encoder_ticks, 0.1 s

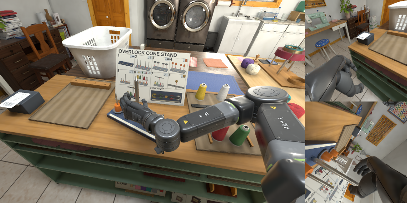R joints 87 49 -102 134 -13 -69 11, 514 -131 983, 93 -35 -13, 35 94 -3, 41, tips 15 19 124, 22 75 126, 4 75 125, -13 75 121, -27 77 109. L joints 76 91 -75 119 63 -47 78, 468 391 932, 24 -40 -88, -87 -50 0, 26, tips 15 -19 124, 15 -75 126, 7 -43 74, -10 -41 66, -21 -39 60. Torso joints 241. Base. Head -22 36. Camera 117 -31 1337, 69 -30 -66, -37 -93 3
3036,2606,888,3569,1902,1259,2169,41,15,19,124,22,75,126,4,75,125,-13,75,121,-27,77,109,2908,3088,1199,3402,2766,1516,2936,26,15,-19,124,15,-75,126,7,-43,74,-10,-41,66,-21,-39,60,241,0,0,2048,1800,2461

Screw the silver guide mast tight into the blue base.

3081,2616,931,3595,2057,1267,2170,41,15,19,124,22,75,126,4,75,125,-13,75,121,-27,77,109,2908,3088,1199,3402,2766,1515,2937,26,15,-19,124,15,-76,125,7,-44,73,-10,-41,66,-21,-39,60,241,0,0,2048,1800,2461
